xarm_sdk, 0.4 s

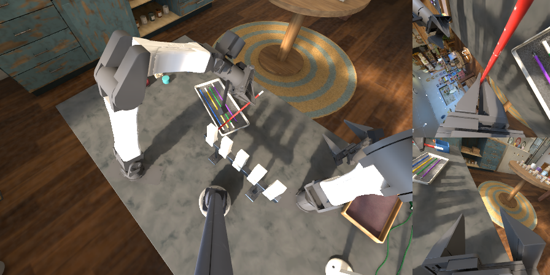R 280 -361 122, 84 42 -35, 55 -69 48, 75. L 340 -81 129, 5 -81 -58, 40 55 -73, 5. Camera -96 11 627, 47 8 -88, 17 -99 0
right.set_servo_cartesian([279.7, -360.6, 122.1, 126.4, -53.8, 86.0])
right.set_gripper_position(850)
left.set_servo_cartesian([340.1, -81.2, 129.3, -128.5, 20.5, 167.8])
left.set_gripper_position(51)

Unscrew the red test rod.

left.set_servo_cartesian([343.5, -76.6, 127.3, -177.4, 31.2, 145.4])
left.set_gripper_position(0)
